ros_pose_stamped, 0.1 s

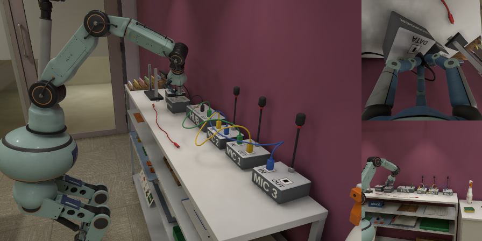R 553 1 103, 14 58 -80, -9 81 57, 12, tips 0 -10 144, 16 7 145, -14 5 145. Base. Camera 175 -1228 424, 29 89 -35, 95 -31 0
pose: {position: {x: 0.5534, y: 0.0013, z: 0.1029}, orientation: {x: -0.021, y: 0.949, z: 0.304, w: 0.080}}
gripper: {position: 0.0115}
thumb: {thumb_x: 0.0000, thumb_y: -0.0097, thumb_z: 0.1437}
index: {index_x: 0.0158, index_y: 0.0066, index_z: 0.1454}
middle: {middle_x: -0.0135, middle_y: 0.0050, middle_z: 0.1446}
base: {forward: 0.0000, left: 0.0000, turn_left: 0.000}

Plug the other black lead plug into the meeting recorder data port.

pose: {position: {x: 0.5531, y: 0.0003, z: 0.1019}, orientation: {x: -0.021, y: 0.949, z: 0.304, w: 0.080}}
gripper: {position: 0.0000}
thumb: {thumb_x: 0.0000, thumb_y: -0.0107, thumb_z: 0.1447}
index: {index_x: 0.0094, index_y: 0.0051, index_z: 0.1427}
middle: {middle_x: -0.0085, middle_y: 0.0050, middle_z: 0.1436}
base: {forward: 0.0000, left: 0.0001, turn_left: 0.000}
